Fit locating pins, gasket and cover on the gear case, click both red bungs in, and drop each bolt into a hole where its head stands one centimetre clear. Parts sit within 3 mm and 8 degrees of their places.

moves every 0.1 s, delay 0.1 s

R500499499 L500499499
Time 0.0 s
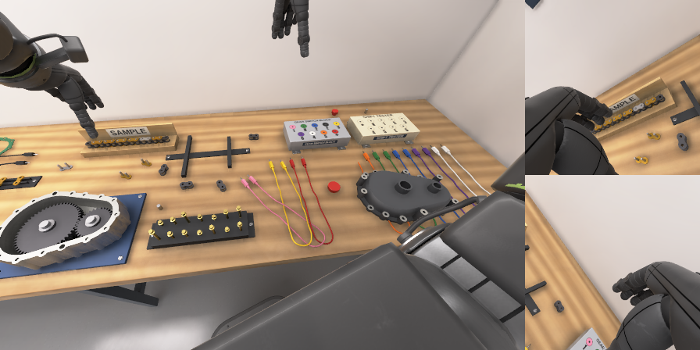C551 R513534350500600500459500591081t513490603i518589604m503590605r489590602l476588586e587499291 L422557328500600500541500409081t513510603i518411604m503410605r489410602l476412586e393511240 E476551

B500502499
B499508498
B498515495
B498523493
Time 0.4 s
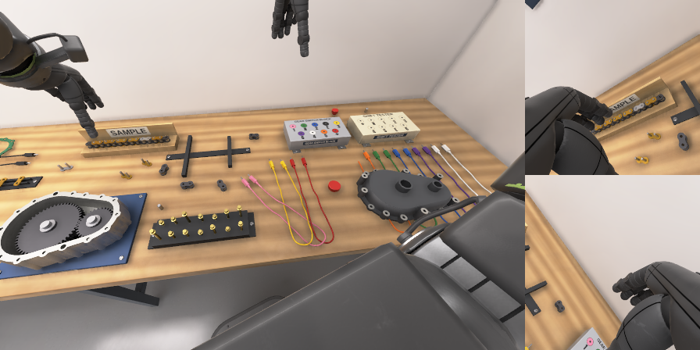C551 R512534350500600499459500591081t513490603i518589604m503590605r489590602l476588586e586499290 L422557327500600500541500409081t513510603i518411604m503410605r489410602l476412586e392511239 E476551

B497531490
R497499497 B496538488
B496543486
L500500498 B496549485
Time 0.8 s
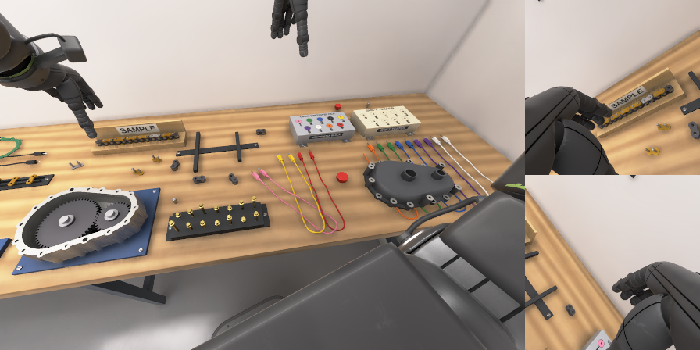C551 R512534350500600500459500591081t513490603i518589604m503590605r489590602l476588586e587499291 L422557327500600500541500409081t513510603i518411604m503410605r489410602l476412586e393511240 E476551

B495554483
B494559481
B494562480
B494565479
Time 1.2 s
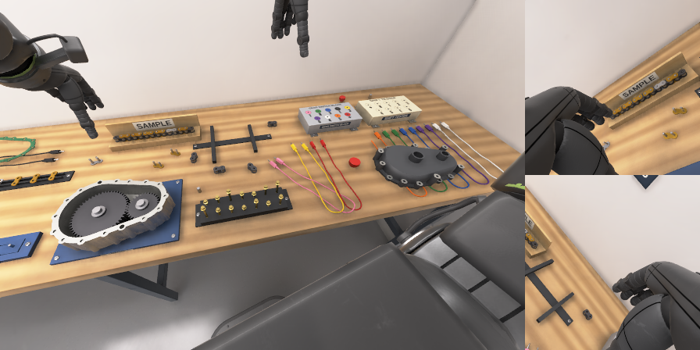C551 R512534350500600500459500591081t513490603i518589604m503590605r489590602l476588586e587499291 L422557327500600500541500409081t513510603i518411604m503410605r489410602l476412586e393511240 E476551

B494567479
B494569478
B494569478
B494568478
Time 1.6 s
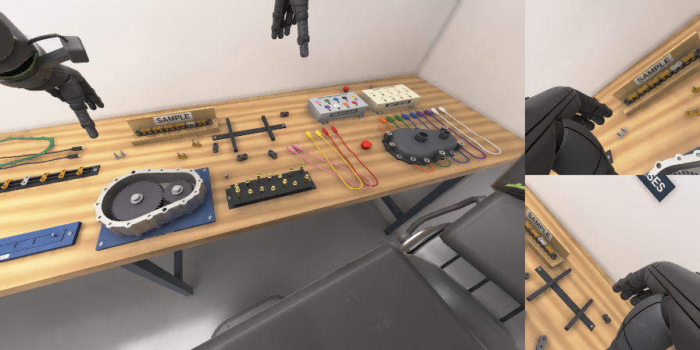C551 R513534351500600500459500591081t513490603i518589604m503590605r489590602l476588586e587499291 L422557328500600500541500409081t513510603i518411604m503410605r489410602l476412586e393511240 E476551

B494566479
B495564480
B495561480
B495557481
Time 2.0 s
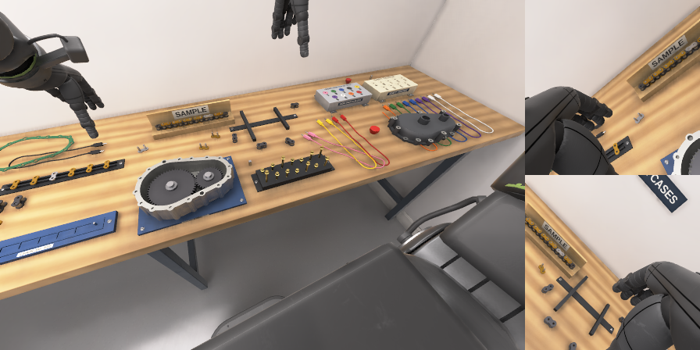C551 R513534351500600500459500591081t513490603i518589604m503590605r489590602l476588586e587499291 L422557328500600500541500409081t513510603i518411604m503410605r489410602l476412586e393511240 E476551

B495553483
B495548485
B496541487
B497534489
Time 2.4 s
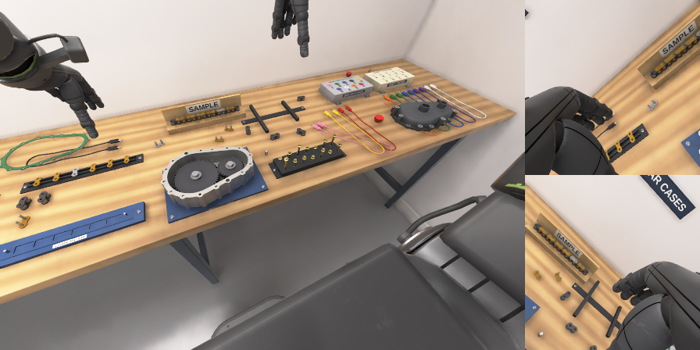C551 R513534351500600500459500591081t513490603i518589604m503590605r489590602l476588586e588499291 L422558328500600500541500409081t513510603i518411604m503410605r489410602l476412586e394511241 E476551

B497528491
B498521493
B499513496
hold
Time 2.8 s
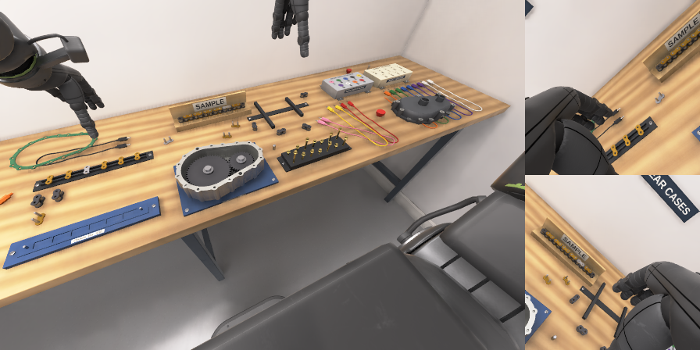C551 R513534351500600500459500591081t513490603i518589604m503590605r489590602l476588586e588499291 L422558328500600500541500409081t513510603i518411604m503410605r489410602l476412586e394511241 E476551

hold
hold
hold
hold
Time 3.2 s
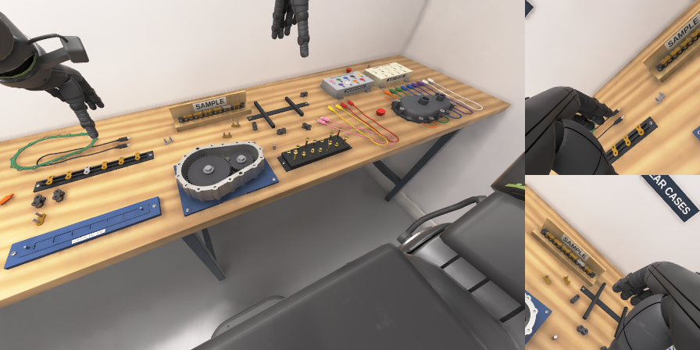C551 R513534350500600500459500591081t513490603i518589604m503590605r489590602l476588586e587499291 L422557327500600500541500409081t513510603i518411604m503410605r489410602l476412586e393511240 E476551

hold
E507500
E530502
E559503
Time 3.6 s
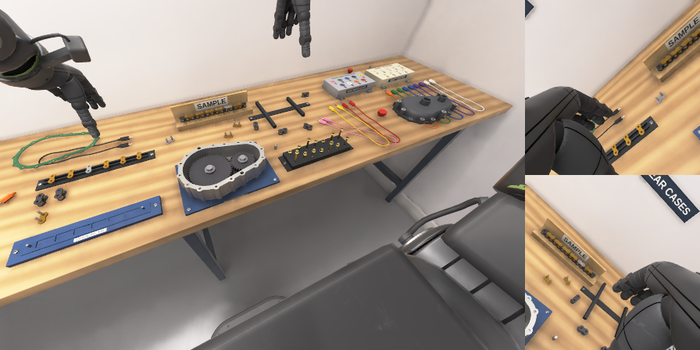C551 R517534350500600500462500593081t513490603i518589604m503590605r489590602l476588586e589499288 L426557330500600500538500407081t513510603i518411604m503410605r489410602l476412586e394511244 E478551

E582505
E585505
E565504
hold
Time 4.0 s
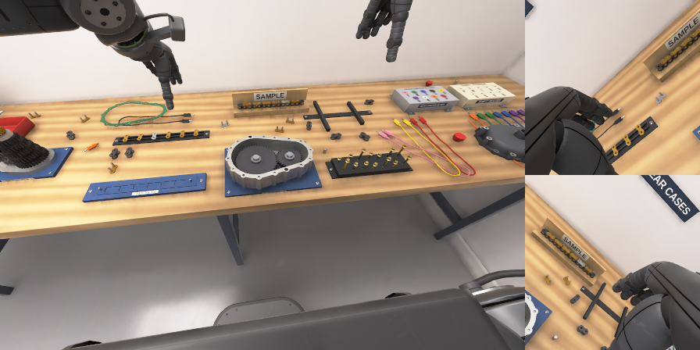C552 R555534338500600500495500600081t513490603i518589604m503590605r489590602l476588586e603499255 L463557349500600500505500400081t513510603i518411604m503410605r489410602l476412586e404510279 E497553

hold
hold
hold
hold
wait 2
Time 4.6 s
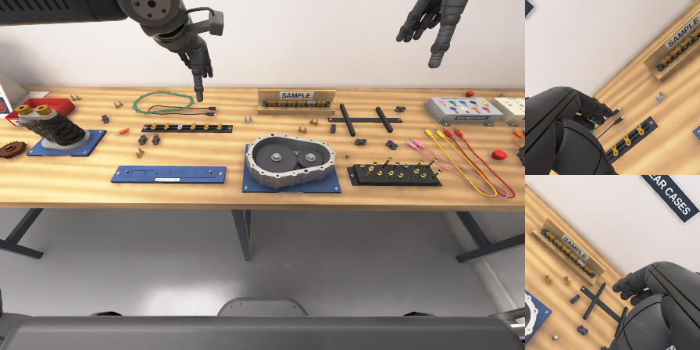C553 R561534335500600500500500600081t513490603i518589604m503590605r489590602l476588586e604499250 L469557351500600500500500400081t513510603i518411604m503410605r489410602l476412586e407510284 E500553

B501498500
B502494500
B504488500
B506482500
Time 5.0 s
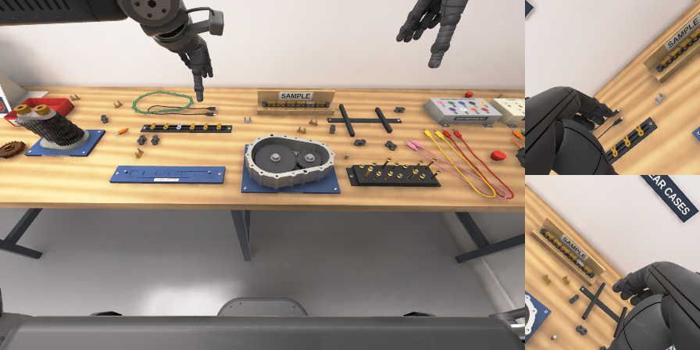C553 R561533335500600500500500600081t513490603i518589604m503590605r489590602l476588586e605499250 L469557352500600500499500400081t513510603i518411604m503410605r489410602l476412586e408510284 E500553

B508476499
B509470499
B511465500
B513460500
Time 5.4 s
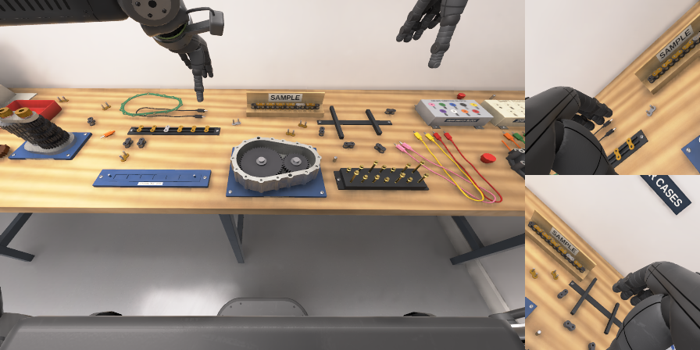C553 R561533335500600500500500600081t513490603i518589604m503590605r489590602l476588586e605499250 L469557351500600500499500400081t513510603i518411604m503410605r489410602l476412586e407510284 E500553

B515455499
B516451499
B517447499
B519444499
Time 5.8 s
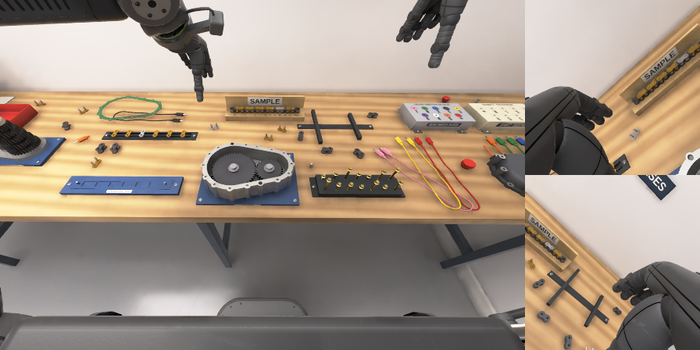C553 R561533335500600500500500600081t513490603i518589604m503590605r489590602l476588586e605499250 L469557351500600500500500400081t513510603i518411604m503410605r489410602l476412586e407510284 E500553

B520441499
B520438499
B521435499
B522434499
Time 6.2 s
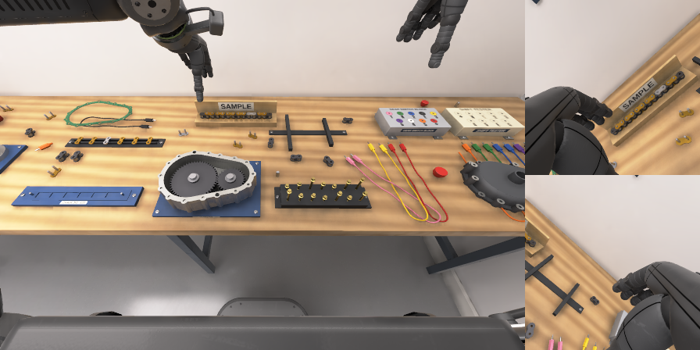C553 R561533335500600500500500600081t513490603i518589604m503590605r489590602l476588586e605499250 L469557351500600500499500400081t513510603i518411604m503410605r489410602l476412586e407510284 E500553

B522433499
B522432499
B522432499
B522433499
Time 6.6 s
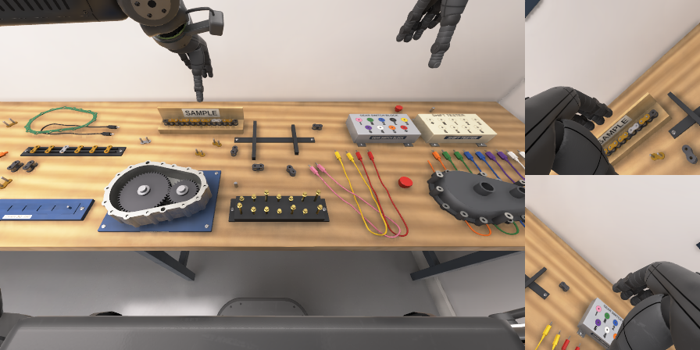C553 R561534335500600500500500600081t513490603i518589604m503590605r489590602l476588586e604499250 L469557351500600500500500400081t513510603i518411604m503410605r489410602l476412586e407510284 E500553

B521434499
B521436499
B520438499
B520441499
